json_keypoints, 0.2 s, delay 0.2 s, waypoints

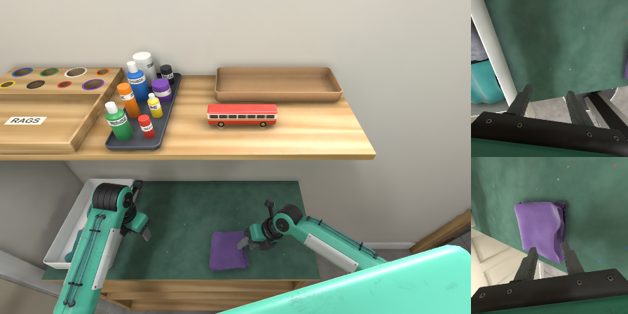R 404 -128 901, 7 56 -83, -2 -83 -56, 43. L 497 209 986, -1 1 -100, -58 -81 0, 60. Base. Camera 130 -20 1691, 64 -16 -75, -24 -97 0
{"right": {"points": [394.8, -194.5, 999.8, 404.2, -101.6, 918.2, 402.9, -153.6, 883.0]}, "left": {"points": [498.1, 207.8, 1105.9, 474.2, 176.4, 985.8, 520.7, 241.3, 986.1]}, "base": [0.0, 0.0, 0.000]}

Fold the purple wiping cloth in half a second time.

{"right": {"points": [414.5, -171.1, 1039.4, 395.3, -98.8, 938.2, 424.9, -164.5, 914.2]}, "left": {"points": [447.7, 107.6, 1101.6, 433.2, 71.1, 981.4, 461.1, 145.9, 981.9]}, "base": [0.5, -0.2, 0.000]}
